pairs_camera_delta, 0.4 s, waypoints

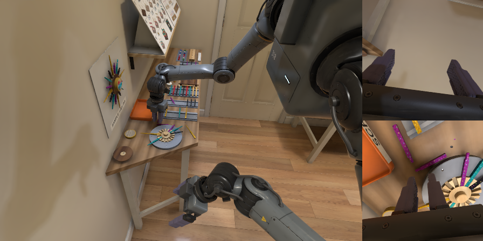R -123 -6 1117, -4 76 65, 94 26 -24, 22. L -14 269 657, -58 57 58, -9 66 -75, 94. Base. Camera 794, 3 -75 -67

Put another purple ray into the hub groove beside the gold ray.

R: position x=+0 y=-39 z=+44 rotation rx=+1.6 ry=-8.3 rz=-7.7 | L: position x=+0 y=+0 z=+0 | base forward=+0 left=+0 turn_left=+0.0
